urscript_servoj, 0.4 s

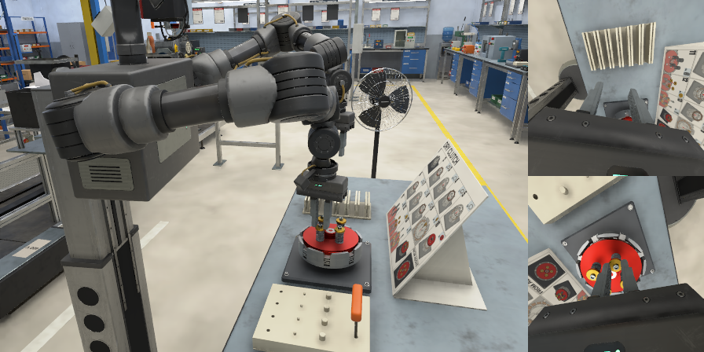R joints 101 2 -108 95 -71 10 110, 491 -23 131, 0 0 -100, -95 31 1, 18. L joints 119 34 -120 106 -71 19 43, 520 277 221, 0 0 -100, 90 -43 0, 46. Torso joints 815. Base. Camera 493 -869 575, -15 92 -36, 99 15 -2
servoj([1.7640, 0.0401, -1.8886, 1.6531, -1.2424, 0.1717, 1.9279]) # right
rq_move(212) # right
servoj([2.0714, 0.5985, -2.0978, 1.8432, -1.2414, 0.3321, 0.7457]) # left
rq_move(149) # left
set_torso([0.815])
set_base([0.000, 0.000, 0.0000])

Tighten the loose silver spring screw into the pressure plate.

servoj([1.7832, 0.0378, -1.9002, 1.6583, -1.2284, 0.1886, 1.9458]) # right
rq_move(200) # right
set_base([0.000, 0.000, 0.0002])
